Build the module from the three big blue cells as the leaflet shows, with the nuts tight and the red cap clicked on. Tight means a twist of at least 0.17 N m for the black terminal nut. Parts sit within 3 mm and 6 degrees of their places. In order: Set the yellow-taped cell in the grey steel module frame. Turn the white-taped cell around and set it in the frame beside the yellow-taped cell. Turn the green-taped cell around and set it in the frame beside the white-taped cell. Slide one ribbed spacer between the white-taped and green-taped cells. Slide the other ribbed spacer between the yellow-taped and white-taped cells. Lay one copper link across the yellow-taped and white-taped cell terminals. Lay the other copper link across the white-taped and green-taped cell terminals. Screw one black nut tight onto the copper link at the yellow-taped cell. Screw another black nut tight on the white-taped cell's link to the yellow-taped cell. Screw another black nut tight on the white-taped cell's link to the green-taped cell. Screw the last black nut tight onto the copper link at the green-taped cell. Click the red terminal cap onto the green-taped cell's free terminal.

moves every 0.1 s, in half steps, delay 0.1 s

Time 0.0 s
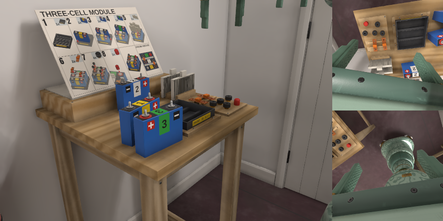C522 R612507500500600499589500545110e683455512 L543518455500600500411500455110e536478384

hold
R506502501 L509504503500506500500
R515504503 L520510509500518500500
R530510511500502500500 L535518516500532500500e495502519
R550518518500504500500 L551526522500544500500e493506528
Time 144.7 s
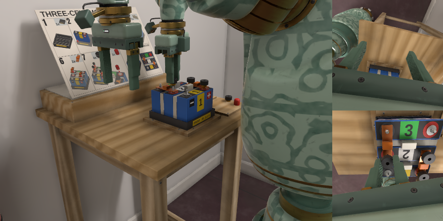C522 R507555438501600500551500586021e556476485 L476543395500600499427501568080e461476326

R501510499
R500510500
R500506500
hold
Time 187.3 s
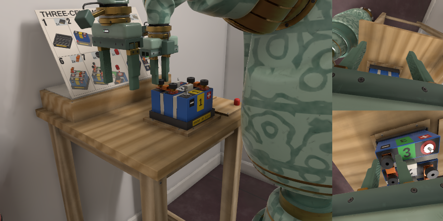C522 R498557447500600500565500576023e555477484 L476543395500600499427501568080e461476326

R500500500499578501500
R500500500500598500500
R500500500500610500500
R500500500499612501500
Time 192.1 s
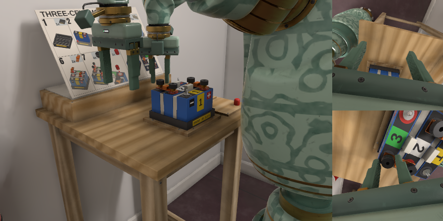C522 R498557447500600499600500509030e555479485 L476543395500600499427501568080e461476326

R501498499500392500500
R500498500501410501500
R501500501501436501470
R501500501501488499500
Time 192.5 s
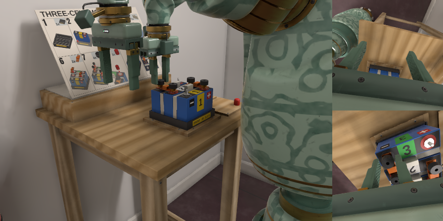C522 R498557447499600500569501572030e555478484 L476543395500600499427501568080e461476326

R501500499500538500500
R501500499500578500500
R501500499500600500500
R501500499500608500500
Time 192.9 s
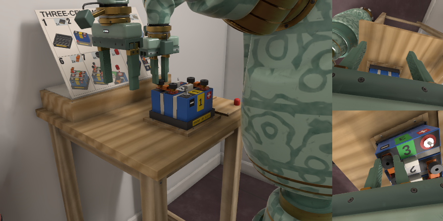C522 R498557447500600500589500546023e555478484 L476543395500600499427501568080e461476326

R501500499499612501500
R501500499499614501500
R500500500499614501500
R499500499499614501500
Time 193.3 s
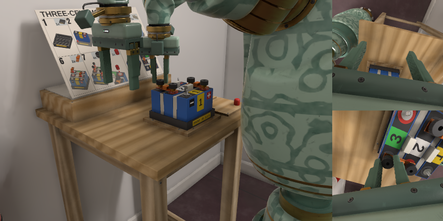C522 R498557447500600500594500466023e555479485 L476543395500600499427501568080e461476326

R499500499499616501500
R499500499499614501500
R499500499500614500500
R499500499500612500500
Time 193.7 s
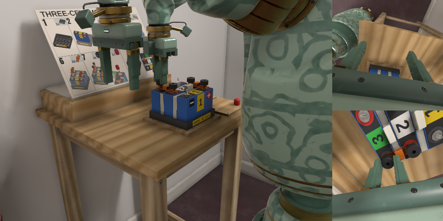C522 R498557447500600500537499407023e555481486 L476543395500600499427500568080e461476326

R497500500500614503500
R499500501500614503500
R499500501499614501500
R499500501500612500500
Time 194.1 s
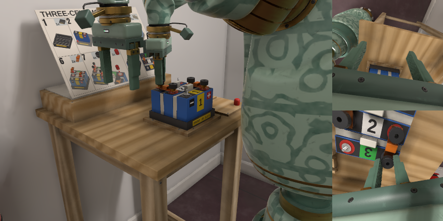C522 R498557447500600500456500410023e555483487 L476543395500600499427500568080e461476325

R499500501500614500500
R499500501499614501500
R499500501500614500500
R499500501500612500500
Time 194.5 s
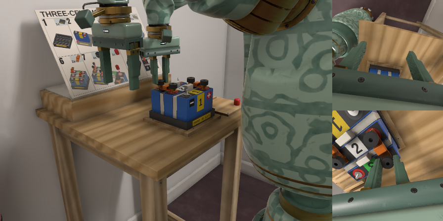C522 R498557447500600499404500472023e555486487 L476543395500600499427500568080e461476325

R500500503501608501500
R500500503500590500500
R500500503500564500510
R501500501500514500507
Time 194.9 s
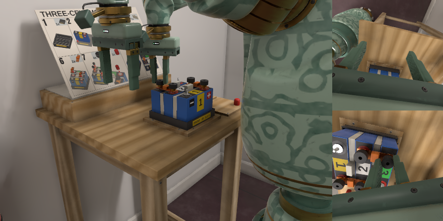C522 R498558447500600500409501541025e555488488 L476543395500600500427500568080e461476325

R501498499500462500500
R501498499501422501500
R501498499500402500500
R500500500500390500500
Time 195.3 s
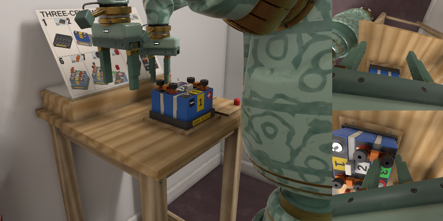C522 R498558447500600500401500511030e555487488 L476543395500600499427500568080e461476326

R500500500500386500500
R500500500500386500500
R501498499500386500500
R500498500500386500500
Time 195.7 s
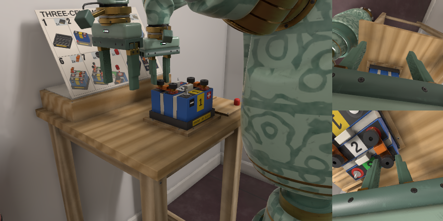C522 R498558447500600499426500433030e555484487 L476543395500600499427501568080e461476326

R503498500500388500500
R501498501501386501500
R500498500501386501500
R501500499500386500500
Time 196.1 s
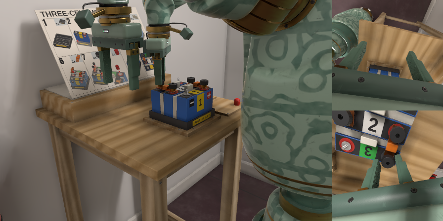C522 R498557447500600500499500400030e555481486 L476543395500600499427501568080e461476326

R501500499501388499500
R500498500500386500500
R500498500500386500500
R503500500500386500500
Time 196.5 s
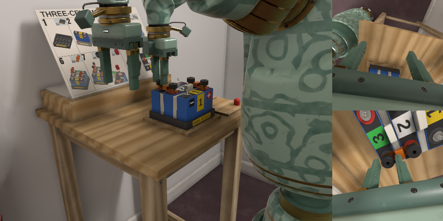C522 R498557447500600499574500433030e555480485 L476543395500600499427501568080e461476326

R501500499501388499500
R500498500500386500500
R500498500500386500500
R501498501500390500500
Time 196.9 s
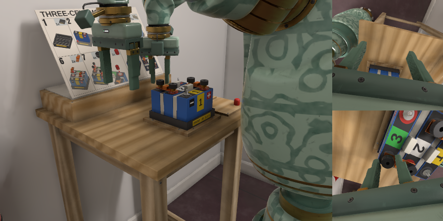C522 R498557447500600499599500510030e555478485 L476543395500600499427501568080e461476326

R501498499501396499500
R501500499500410500500
R500500500500432500500
R501500501500462500500
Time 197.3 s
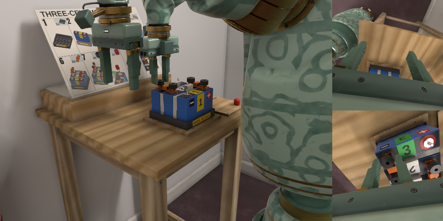C522 R498557447500600499569501572030e555477484 L476543395500600499427500568080e461476326

R500498500500486500500
R501498499
hold
R501500499500504500470
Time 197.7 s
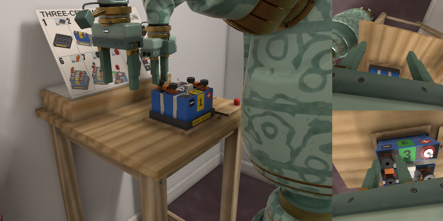C522 R498557447500600499560500580030e555477484 L476543395500600499427501568080e461476326

R500500500500526500500
R500500500500552500500
R500500500500578500500
R501500499500598500500
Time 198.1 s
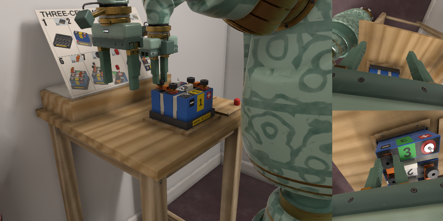C522 R498557447500600500579500561021e555478484 L476543395500600499427500568080e461476326

R501500499500608500500
R501500499500614500500
R500500500500614500500
R500500500499614501500
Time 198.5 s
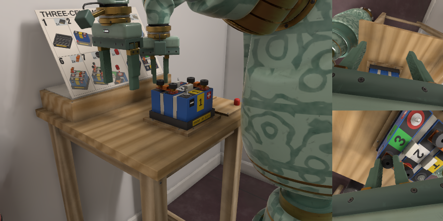C522 R498557447500600500599500486021e555479485 L476543395500600499427501568080e461476326

R500500500499614501500
R500500500500614500500
R499500499501614501500
R499500499501616501500
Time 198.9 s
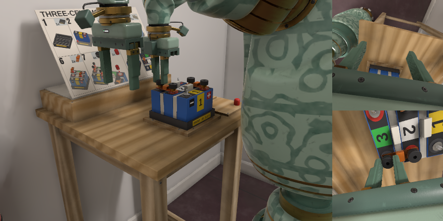C522 R498557447500600499556499417021e555480485 L476543395500600499427500568080e461476325

R499500499500614500500
R499500501499612501500
R499500501500614503500
R499500501500614500500
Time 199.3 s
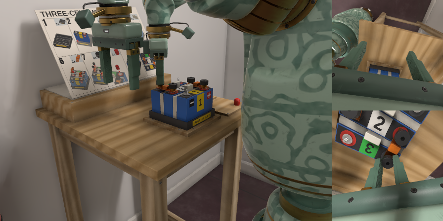C522 R498557447500600499476499403021e555482486 L476543395500600499427500568080e461476325

R499500501500614500500e498520504
R499500501500614500500
R499500501499612501500
R499500501500614500500
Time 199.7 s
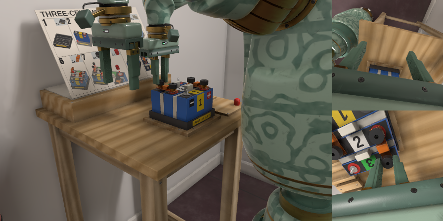C522 R498557447500600500412500452021e555486487 L476543395500600499427500568080e461476325

R499500501500614500500
R499500501501608501500
R500498503500590500500
R501498501499566501510
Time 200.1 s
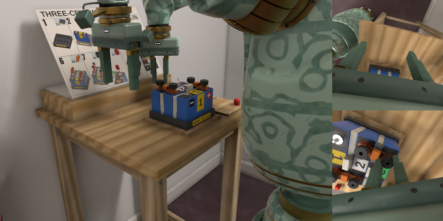C522 R498558447500600500404500530021e555488488 L476543395500600499427500568080e461476326

R501498501500514500509
R501498501501462501500
R500500500501422501500
R500500497500402500500
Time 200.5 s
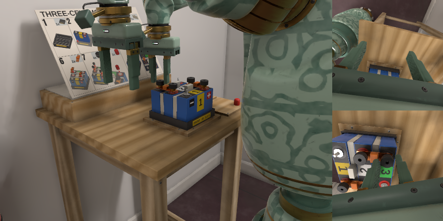C522 R498557447500600500404500528030e556488488 L476543395500600499427501568080e461476326

R501500499501392499500
R500498500500388500500
R501498499500386500500
R501500501500386500500
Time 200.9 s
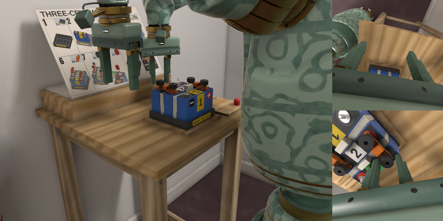C522 R498557447500600499413500451030e555485487 L476543395500600499427501568080e461476326

R501498501500386500500
R500498500500388500500
R501500499501386501500
R501498499501386501500
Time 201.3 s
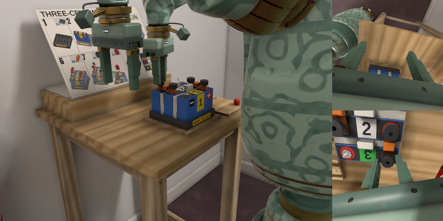C522 R498558447500600499478499402030e555482486 L476543395500600499427501568080e461476326

R500498500501386499500
R500500500501386499500
R501500499500388500500
R501498499500386500500
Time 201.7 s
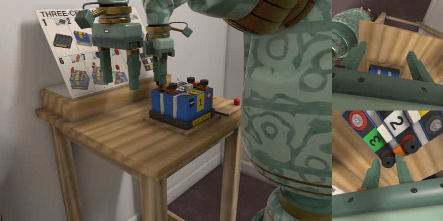C522 R498558447500600500559500419030e555480485 L476543395500600499427501568080e461476326

R501498501500388500500
R500498500500386500500
R500500500500384500500
R501500499501388499500
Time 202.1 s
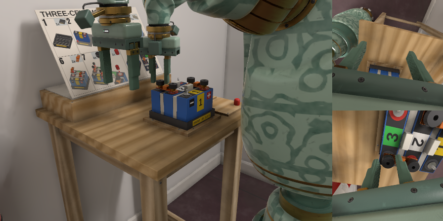C522 R498557447500600500599500489030e555479485 L476543395500600499427501568080e461476326

R503498500501390499500
R500498500500394500500
R500498500500410500500
R500500500500436500470
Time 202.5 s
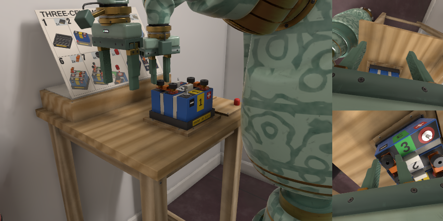C522 R498557447500600500578500563030e555477484 L476543395500600499427500568080e461476326

R501500499500488500500
R501500499500538500500
R501500499500578500500
R501500499500598500500
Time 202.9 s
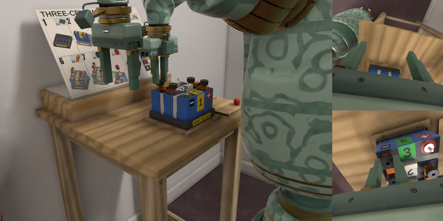C522 R498557447500600500579500562022e555478484 L476543395500600499427501568080e461476326

R501500499500610500500
R501500499499614501500
R501500499499612501500
R500500500499612501500
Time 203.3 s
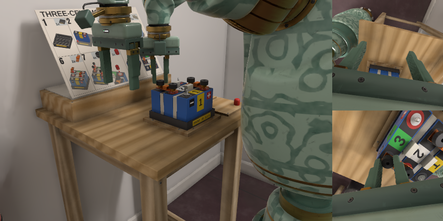C522 R498557447500600500599500486022e555479485 L476543395500600499427501568080e461476326

R499500499499614501500
R499500499499616501500
R499500499500614500500
R499500499500614500500
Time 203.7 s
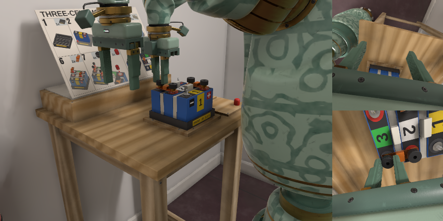C522 R498557447500600500556500417022e555480485 L476543395500600499427500568080e461476326

R499500499499614501500
R497500500500614503500
R497500500500614500500
R499500501500614500500
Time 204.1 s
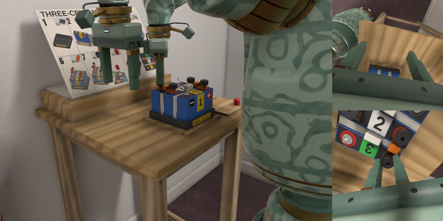C522 R498557447500600500476500403022e555482486 L476543395500600499427500568080e461476326

R499500501500614503500
R499498501501614501500
R499498501500616500500
R499498501499614501500
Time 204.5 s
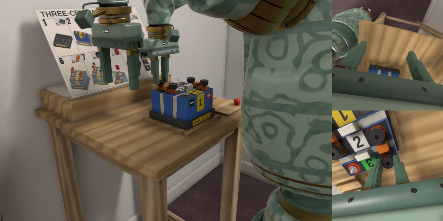C522 R498558447500600500412500453022e555485487 L476543395500600499427500568080e461476325

R499498501500610500500
R500498503500606500500
R500498503501590501500
R500498503500570500500
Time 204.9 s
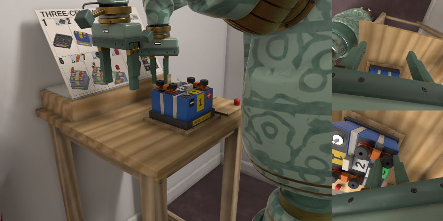C522 R498558447500600499404500530022e555487488 L476543395500600499427500568080e461476325

R501498501500540500500
hold
hold
hold
